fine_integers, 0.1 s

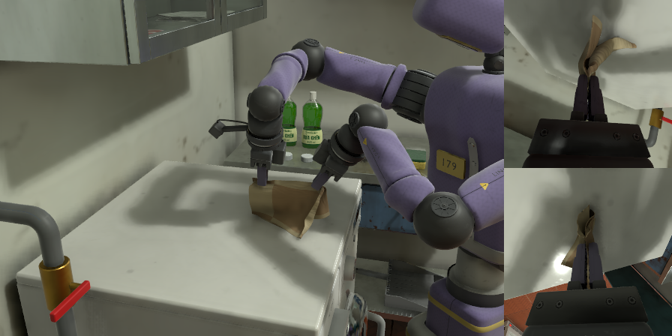R 357 -263 958, -12 -31 -95, -62 -72 31, 3. L 273 -187 959, 16 -57 -80, 70 63 -32, 2. Camera 813 580 1358, -42 -83 -37, -89 46 -2
35684,-26265,95828,26401,-9579,-74,287,27330,-18731,95927,9714,24903,-7095,189

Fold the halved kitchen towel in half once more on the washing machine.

37699,-24007,95701,25625,-9301,-64,538,29358,-16520,95822,9700,24973,-8069,292
